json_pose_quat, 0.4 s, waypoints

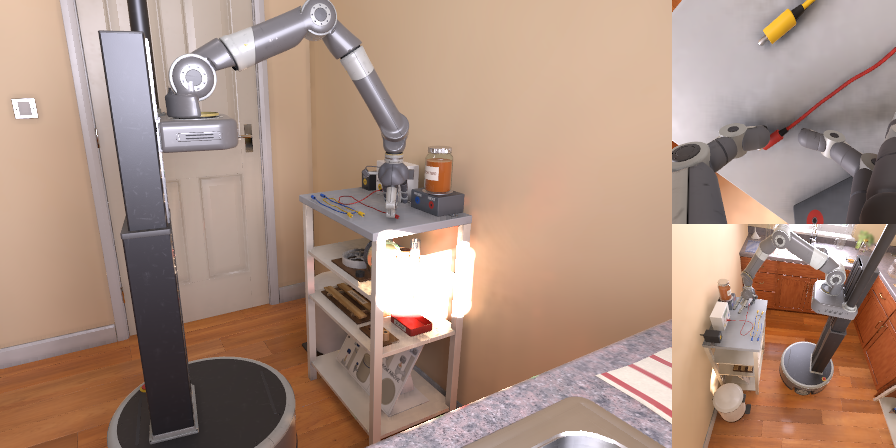R 654 -42 870, 2 3 -100, 54 84 4, 30, tips 0 -28 158, 30 123 158, 0 26 160, -30 125 157. Base. Camera -11 -1358 1292, 32 90 -30, 94 -34 -1
{"arm": {"position": [0.654, -0.042, 0.870], "rotation": [0.004, 0.279, 0.960, 0.019], "gripper": 0.030, "thumb": [0.000, -0.028, 0.158], "index": [0.030, 0.123, 0.158], "middle": [0.000, 0.026, 0.160], "ring": [-0.030, 0.125, 0.157]}, "base": [0.000, 0.000, 0.000]}

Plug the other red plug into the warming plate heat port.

{"arm": {"position": [0.655, -0.042, 0.863], "rotation": [0.005, 0.279, 0.960, 0.020], "index": [0.030, 0.126, 0.156], "middle": [0.000, 0.025, 0.160], "ring": [-0.030, 0.124, 0.157]}}
